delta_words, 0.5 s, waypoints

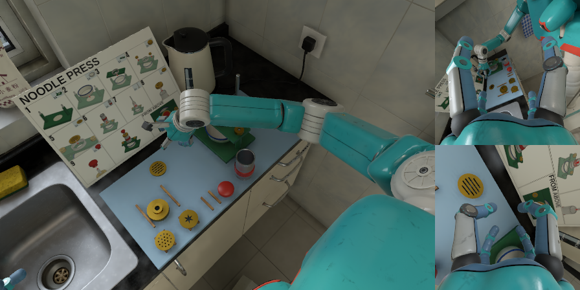R -139 675 483, -39 87 29, 51 -6 86, 50, tips 0 -32 123, 31 0 123, 0 32 123, -32 0 123. L -253 429 22, 79 14 59, 60 -34 -73, 126, tips 0 73 123, 73 0 123, 0 -73 123, -73 0 123. Base. Camera 771, -1 83 55, 100 1 0

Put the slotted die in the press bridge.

R left 49 down 36 near 62 tipnear 16 ccw 5 tipright 24 open 7t500496500i504500500m500504500r496500500 L left 1 B500500500
